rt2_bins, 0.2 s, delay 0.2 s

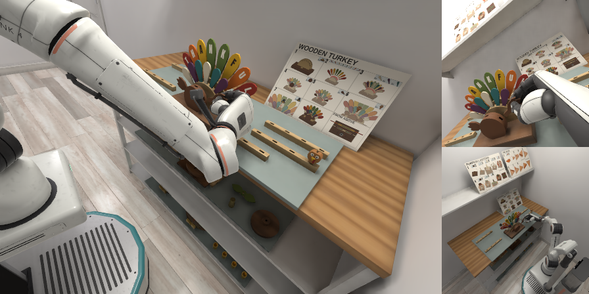R 621 -120 998, 23 92 -32, 96 -16 22, 0, tips 24 74 169, 30 94 179, 5 92 178, -14 57 94, -30 56 85. Base. Camera 245 -550 1297, 54 54 -65, 78 -62 12

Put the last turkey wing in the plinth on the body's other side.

0 127 132 126 130 126 123 255 128 128 128 128 128 128 128 128 128 128 128 128 128 128 128 128 128 128
